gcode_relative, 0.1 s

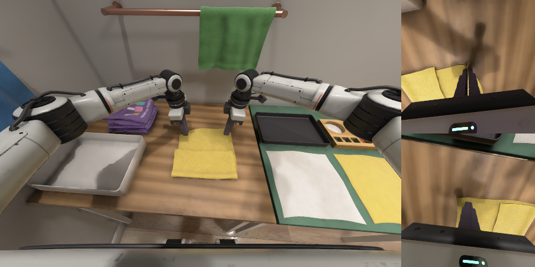R 559 -122 802, 1 10 -99, -100 7 0, 0. L 565 72 796, -1 -11 -99, 100 -8 0, 4. Base. Head 0 50. Camera 146 0 1283, 64 0 -77, 0 -100 0

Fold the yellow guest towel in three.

T1 G91 G1 X0.1 Y0.2 Z2.7 A0.0 B-0.1 C0.0 S24.0
T2 G91 G1 X0.0 Y0.0 Z0.0 A0.0 B0.0 C0.0 S6.1
